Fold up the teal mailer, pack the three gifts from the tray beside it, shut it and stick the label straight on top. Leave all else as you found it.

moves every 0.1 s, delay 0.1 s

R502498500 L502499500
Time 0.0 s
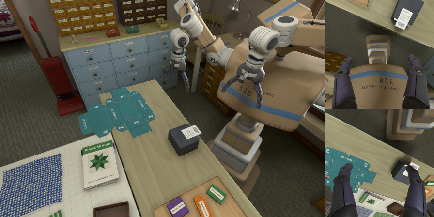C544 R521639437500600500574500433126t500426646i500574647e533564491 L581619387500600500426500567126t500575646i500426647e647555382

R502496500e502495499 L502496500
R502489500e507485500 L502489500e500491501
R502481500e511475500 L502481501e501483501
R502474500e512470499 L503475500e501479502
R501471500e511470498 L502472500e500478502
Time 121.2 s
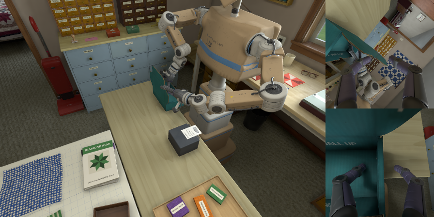C544 R501691493448584484464495593068t500458646i500543647e512596534 L508648436439526575437426475043t500530646i500471646e607612380

Rt500491502 L499499504
hold
Rt500491501
Rt500491501
Rt500490500
L499498505
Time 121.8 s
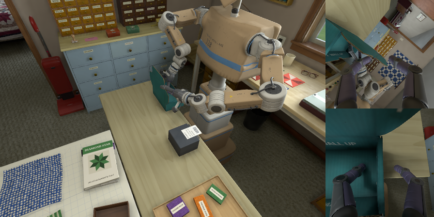C544 R501691493448584484464495593068t500458646i500543647e512596534 L508648437440526575437426475043t500530646i500471646e607612380

R501508502 L496498518499500501500
R501509502 L493497529
Rt500490501 L492498533498500502500
Rt500490501 L493499529495501506500
Rt500490501 L496500517487504515500
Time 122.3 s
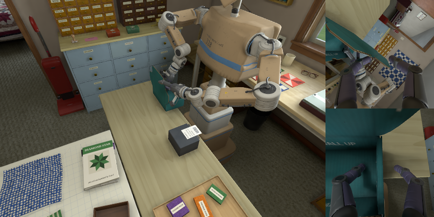C544 R501691493448584484464496593069t500457646i500543647e512596534 L505647449439526575441422479043t500530646i500471646e601614382

L500502504480508523500
L505502500477510527500
Rt500489501 L508501501476510528500
L509501502477510528500e505494497
L509504501477509528500e502493498
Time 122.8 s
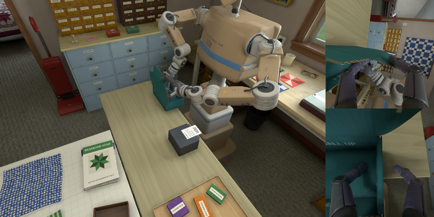C544 R501691493448584484464496593069t500457646i500543647e512596534 L507648451439526575483403519043t500530646i500471646e602612382

Rt500490501 L509509501476509528500e504497498
L508515501478508525500
L507524501484506518500t500498500
Rt500491501 L505528501491503510500i500493501
L502520501t500494500i500491502
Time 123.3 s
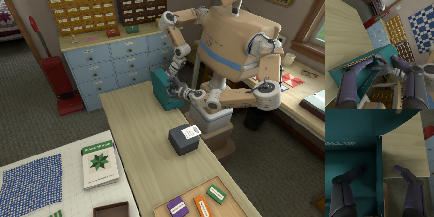C544 R501691493448584484464496593069t500457646i500543647e512596534 L511657452438525574522415547044t500535647i500475646e603614382

L501506499t500493500i500492502
L505493492t500496499i500499500
Rt500491501 L510485485t500494498i500507498
L516483480t500495498
R502506501 L521486478i500507499
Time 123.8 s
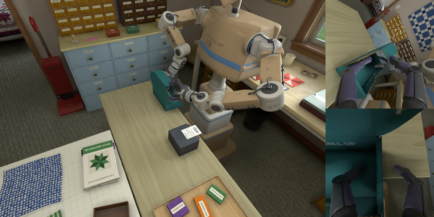C544 R501691493448584483464496593069t500457646i500543647e512596535 L515653446438526574523415548038t500531646i500477645e609611379

R501499501t500492501 L523489476t500498500i500494501
R499493498503500502500 L522491473497500499500t500500501
R494494491500499506500 L517496465490496497500t500501501
R490497485497499509500t500503499 L512500459484492495500
R489500483495499510500t500506499 L509502456481490494500
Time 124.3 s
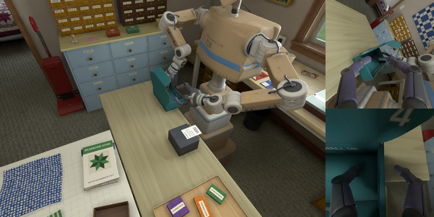C544 R498690489443581483463494593076t500450647i500543647e514596531 L524651428435537566516422560042t500530646i500471646e624604376

R490501484495499510500t500506499 L508503455480490494500
R493504492497499506500t500504500 L507503455480490494500e511483500
R494506496e499511501 L507503454479490494500
R488503495e494512508 L507503455479490493500
R481502493e491512511 L507505456480490493500
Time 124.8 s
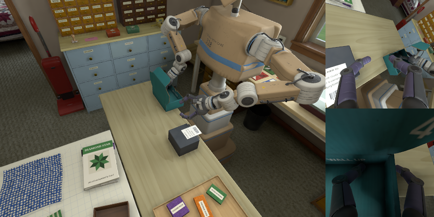C544 R493691483437574478463495593069t500457646i500543647e515601530 L527654403430562535496448585043t500530646i500471646e631597376

R474502491e493511510 L505504454480489494500
R473502491t500499500e495508507 L505504454479489494500
R476502491 L506505456480490493500
R476501491 L506505456480490493500
R475501490t500499501 L506505455479489494500
